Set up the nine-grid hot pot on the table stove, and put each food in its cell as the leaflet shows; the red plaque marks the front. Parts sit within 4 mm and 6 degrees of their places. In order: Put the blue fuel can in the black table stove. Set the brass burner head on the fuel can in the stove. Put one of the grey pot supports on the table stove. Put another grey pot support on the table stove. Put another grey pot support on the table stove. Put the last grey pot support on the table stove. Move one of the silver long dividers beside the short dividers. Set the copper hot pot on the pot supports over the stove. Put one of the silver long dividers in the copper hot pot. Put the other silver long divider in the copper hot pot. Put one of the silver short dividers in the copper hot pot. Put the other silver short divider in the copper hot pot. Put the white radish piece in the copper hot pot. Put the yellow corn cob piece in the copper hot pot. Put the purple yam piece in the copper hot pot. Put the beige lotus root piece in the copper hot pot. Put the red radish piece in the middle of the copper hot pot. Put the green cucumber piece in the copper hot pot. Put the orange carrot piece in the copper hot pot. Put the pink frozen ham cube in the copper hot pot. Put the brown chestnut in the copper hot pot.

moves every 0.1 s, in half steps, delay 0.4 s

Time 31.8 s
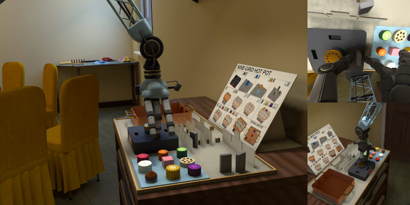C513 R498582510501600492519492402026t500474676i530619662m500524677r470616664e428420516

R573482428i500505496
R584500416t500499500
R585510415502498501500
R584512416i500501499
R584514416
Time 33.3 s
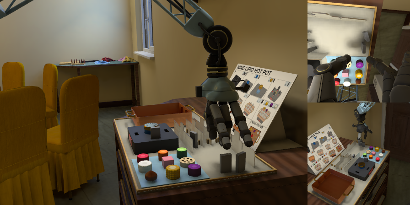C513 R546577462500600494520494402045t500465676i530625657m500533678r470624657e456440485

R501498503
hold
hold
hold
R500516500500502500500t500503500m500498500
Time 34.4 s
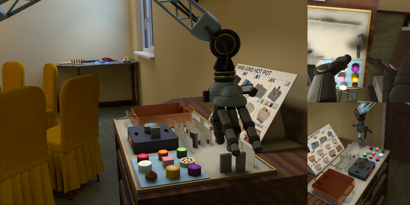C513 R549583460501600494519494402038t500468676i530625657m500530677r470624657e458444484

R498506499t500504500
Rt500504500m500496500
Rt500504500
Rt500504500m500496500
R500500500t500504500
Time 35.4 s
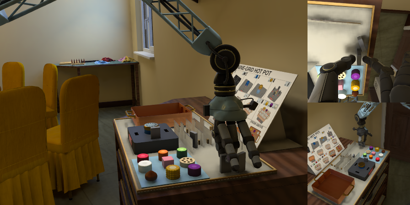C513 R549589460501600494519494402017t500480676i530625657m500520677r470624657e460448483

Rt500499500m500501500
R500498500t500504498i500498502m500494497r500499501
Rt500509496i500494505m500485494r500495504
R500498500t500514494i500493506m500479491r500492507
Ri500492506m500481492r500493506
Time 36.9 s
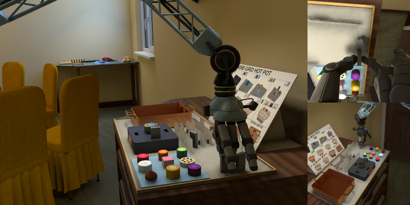C513 R549590460501600494519494402006t500485675i530603673m500515677r470604673e460448483

R499484502i500499500r500496502
R498466503r500496502
R488444518i500498500r500496502
R472432539i500497501
R456434567
R443448582
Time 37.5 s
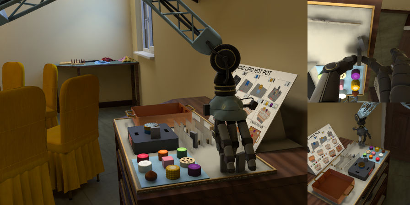C513 R549587460501600494519494402006t500485675i530598675m500515677r470597675e459446484

R437466593
R436476594
R436480594
R436482594
R436482594
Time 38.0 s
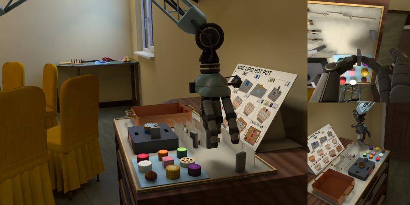C513 R538573477502600494519494402006t500485675i530595676m500515677r470595676e448431494

R435484596
R435482596
R435482596
R436482594
R436482594500498500500
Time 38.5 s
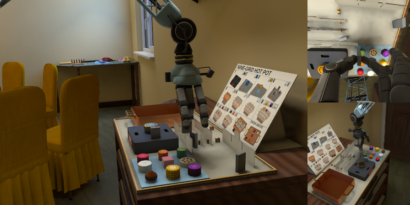C513 R519568503501600494518494402006t500485675i530595676m500515677r470595677e435422507

R436484594
R435486596
R436498594
R440510592
R452532569
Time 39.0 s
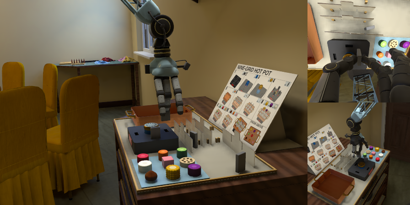C513 R504565525502600494519494402006t500485675i530595676m500515677r470595677e420415519

R469548544
R486550517
R497540505
R500522500
hold
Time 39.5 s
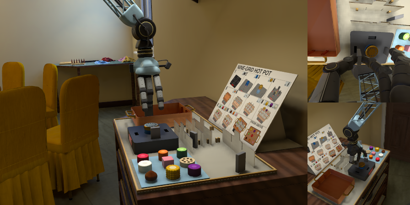C513 R491570545502600494519494402006t500485675i530595676m500515677r470595677e412417530

hold
hold
hold
R500508500
R502516501
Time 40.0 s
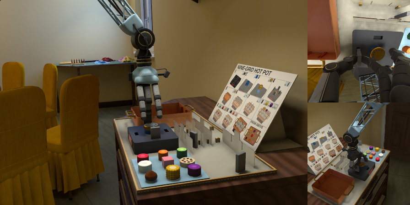C513 R490575546501600494519494402006t500485675i530595676m500515677r470595677e414420531

R503522499
R503520499
R500522500
R498522499
R498516499
hold
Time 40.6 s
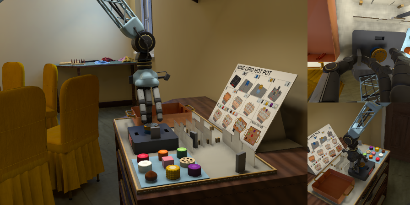C513 R491580546501600494519494402006t500486675i530595676m500515677r470595677e416422532

R500498500
hold
hold
Rt500507497m500491497
R500498500t500499500m500499500
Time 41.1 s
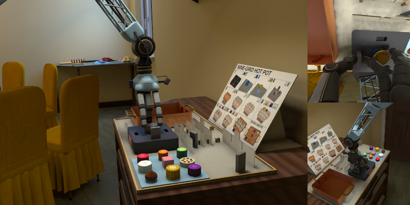C513 R491583546501600494519494402006t500486675i530595676m500515677r470595677e418424533

Rm500501500
R500500500
Rt500499500
Rm500501500
Rt500496500m500504500
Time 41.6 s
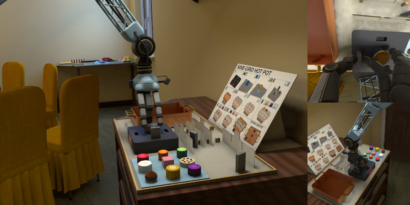C513 R491582546501600494519494402009t500484675i530595676m500517677r470595677e418424533

hold
Rt500496500i500507497r500507497
R500492500t500496500i500516491m500502500r500517491
R500476500t500493500i500517490m500505500r500521487
R504460493499496502500t500490500i500516489m500509501r500518488
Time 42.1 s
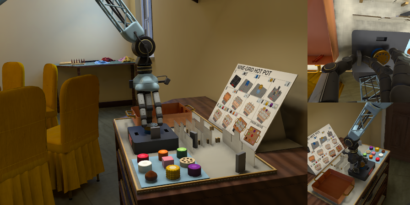C513 R491583546501600494519494402016t500481676i530595676m500520677r470595677e418424533

R515450481499488502500t500489500i500513490m500511501
R532454461499476502500t500491500i500510492r500508493
R551466438499458502500m500504500r500506495
R563484422496448502500i500503498
R570496415496444502500i500502499
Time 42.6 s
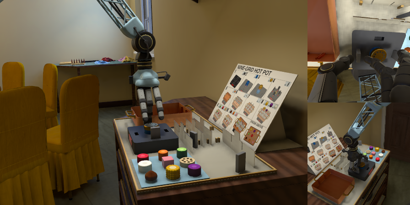C513 R493574544501600494525494403038t500469676i530618661m500530678r470619662e416420531

R569504414497444501500i500502499
R569506414499442502500
R569508414497442501500
R569508414497444501500
R568508415497444501500
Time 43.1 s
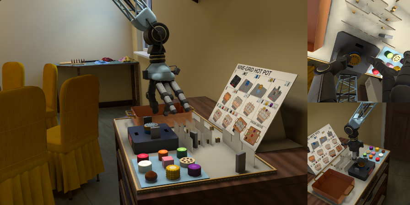C513 R507572526503600492562492422044t500465676i530624657m500533678r470625657e427419516

R568508415498444499500
R568508415498442499500
R568508415497442498500e543518413
R569508414497444498500e539522411
R569508414498444496500e537524412
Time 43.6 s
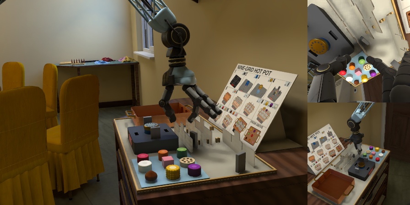C513 R525574504506600492593492463044t500465676i530625657m500533678r470625657e440423498

R569506414499444497500e534526412
R568508415499442497500
R568508415498444496500
R564508417498446496500
R556504429499454497500
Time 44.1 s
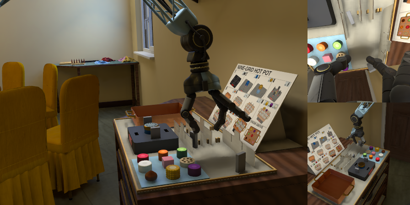C513 R543576482511599494599490514044t500465676i530624657m500533678r470625657e450429476

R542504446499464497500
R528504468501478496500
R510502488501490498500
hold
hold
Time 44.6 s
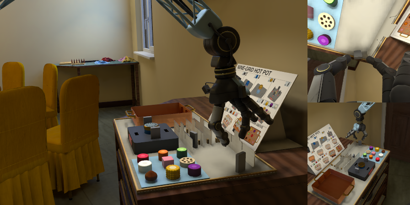C513 R558577463514599498583489554044t500465676i530624657m500533678r470625657e457438455

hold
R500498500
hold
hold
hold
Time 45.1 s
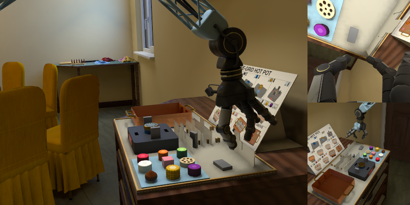C513 R559578461515599499581488558044t500465676i530624657m500533678r470625657e457439453

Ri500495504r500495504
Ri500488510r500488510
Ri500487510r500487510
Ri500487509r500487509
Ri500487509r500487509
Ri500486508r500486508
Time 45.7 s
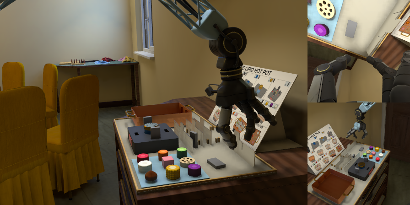C513 R559577461515599499581488558044t500465676i530619662m500533678r470620662e457439453

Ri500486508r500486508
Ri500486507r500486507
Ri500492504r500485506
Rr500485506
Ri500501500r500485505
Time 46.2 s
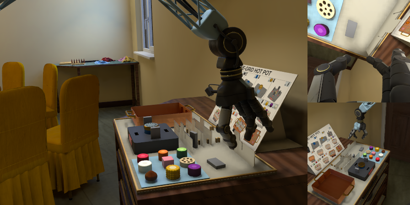C513 R559577461515599499581488558044t500465676i530595678m500533678r470598676e457439453

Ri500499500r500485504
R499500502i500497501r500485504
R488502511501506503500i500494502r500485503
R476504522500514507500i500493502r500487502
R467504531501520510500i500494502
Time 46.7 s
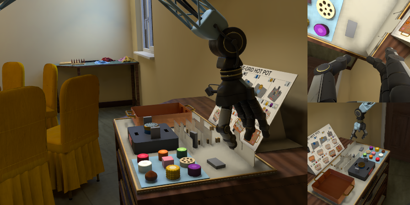C513 R559577461515599499581488558044t500466675i530586682m500533678r470575685e457439453

R464504534501520510500i500494501r500494500
R464504534502520511500i500495501r500495500
R464506534504520512500i500495501r500495500
R466514530502520511500i500494501r500495500
R469522525502516508500r500495499
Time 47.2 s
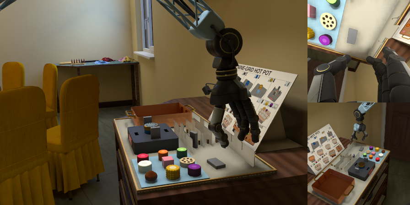C513 R553578466509600498588493548044t500465676i530577685m500533678r470558688e457438458

R480530520503510507500i500495501r500496499
R489536510502506504500i500495500r500496499
R496538502501504503500r500495499
R499532502i500496500r500495499
R499520502i500495500r500495499
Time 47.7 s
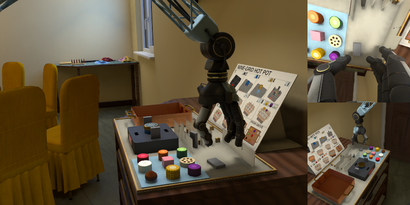C513 R545583474501600500594499534044t500465676i530569686m500533678r470550687e457438463

Ri500495500r500495499
Ri500495500r500495499
R500498500i500495500r500496499
Ri500495500r500496498
Ri500496499r500496498
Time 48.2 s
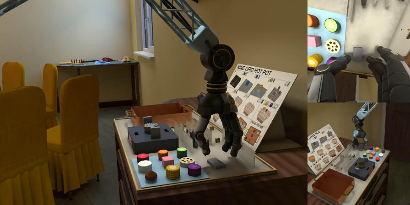C513 R545589474500600500595500533044t500465676i530561686m500533678r470542685e460443463

Ri500496499r500496498
Ri500496499r500496498
Ri500506498r500496498
Ri500495499r500496498
Ri500493499r500496498
Ri500491499r500496498
Ri500493499r500497498
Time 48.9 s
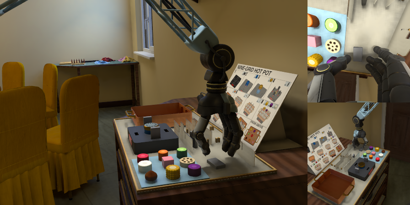C513 R545589474500600500595500533044t500465676i530553685m500533678r470532681e460443463

Ri500494499
Ri500495498r500499499
Ri500496498
Ri500496498
Ri500495498
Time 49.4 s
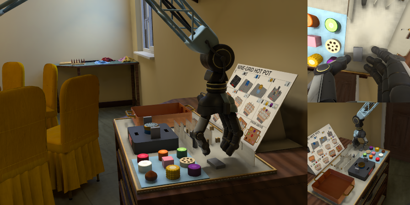C513 R545589474500600500595500533044t500465676i530543683m500533678r470527678e460443463

Ri500495498
Ri500495498
hold
R500502500
R500512500502500501500
R500524500504502501500
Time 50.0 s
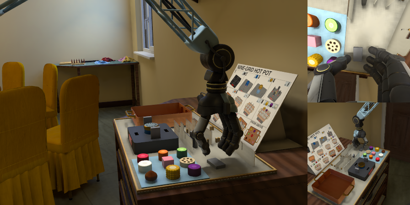C513 R545589474500600500595500533044t500465676i530533679m500533678r470527678e460443463

R498528499
R498526499
R499522502
R500520500500502500500
R501512498500518500500
R501504498500534500500
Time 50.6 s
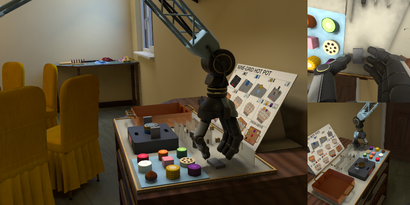C513 R545594474499600502595500532044t500465676i530533679m500533678r470527678e461446462

R503498499500544500500
R503500499500546500500
R503500499500548500500
R501500498500548500500
R501500498500548500500r500498500
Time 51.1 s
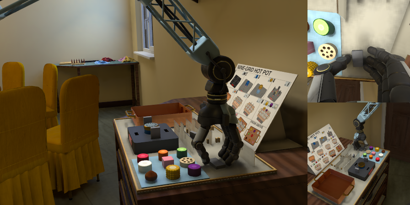C513 R545597474500600502599500512044t500465676i530533679m500533678r470527678e462448464

R501500498500546500500
R503500495500546500500r500497501
R507500493500546500500r500499500
R509500487498548499500
R511500483498548499500r500501500
